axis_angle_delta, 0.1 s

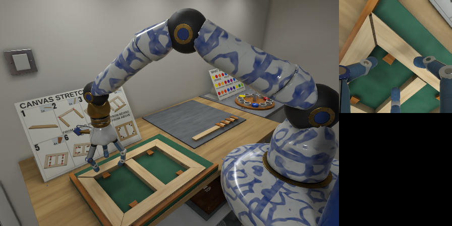R 535 319 875, 0 1 -100, 18 -98 -1, 72, tips 0 -44 147, 38 22 146, -38 22 146. Base. Camera -52 533 1325, 69 -59 -42, -66 -75 -2

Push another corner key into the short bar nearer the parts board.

position: 1.2 -1.0 -0.1; rotation: 0.01 -0.02 1.00 22.5; gripper: 7.1; thumb: 0.0 0.0 0.0; index: 0.0 0.1 0.0; middle: 0.0 0.0 0.0
base: 0.0 0.0 0.0
